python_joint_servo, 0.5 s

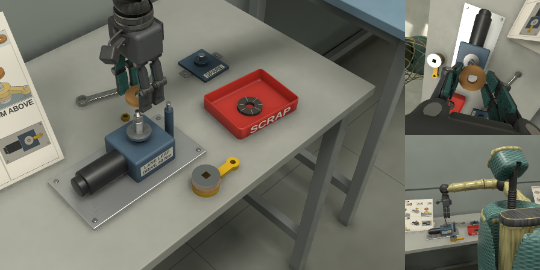R joints 110 -2 83 82 112 85 -10, 655 303 171, 0 -1 -100, 100 3 0, 51. Torso joints 525. Camera 38 731 818, 51 -48 -71, -67 -74 2
arm.servo_j([1.928, -0.036, 1.442, 1.437, 1.948, 1.491, -0.166])
arm.gripper.move(0.051)
torso.move(0.525)

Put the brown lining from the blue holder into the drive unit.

arm.servo_j([1.909, -0.064, 1.428, 1.438, 1.933, 1.461, -0.143])
arm.gripper.move(0.041)
